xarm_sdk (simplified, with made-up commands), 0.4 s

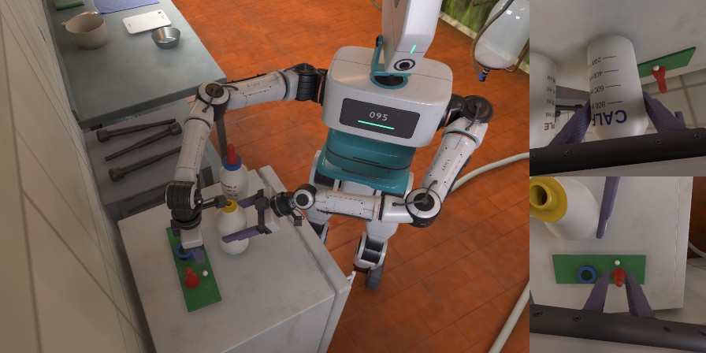R 582 -370 1000, -1 0 -100, 84 54 0, 32. L 449 -344 956, 31 -81 -50, 93 36 0, 91. Base. Camera 1002 -19 1942, -60 -22 -77, -33 94 -1
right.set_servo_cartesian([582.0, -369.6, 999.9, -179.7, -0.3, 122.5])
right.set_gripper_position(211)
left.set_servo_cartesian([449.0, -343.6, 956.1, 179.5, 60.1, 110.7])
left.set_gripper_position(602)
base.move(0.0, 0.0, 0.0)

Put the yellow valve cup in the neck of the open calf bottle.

right.set_servo_cartesian([581.4, -369.6, 921.6, -180.2, -0.1, 137.6])
left.set_servo_cartesian([449.1, -343.5, 956.1, 179.5, 60.0, 110.7])
left.set_gripper_position(543)
base.move(-0.3, 0.0, 0.0)
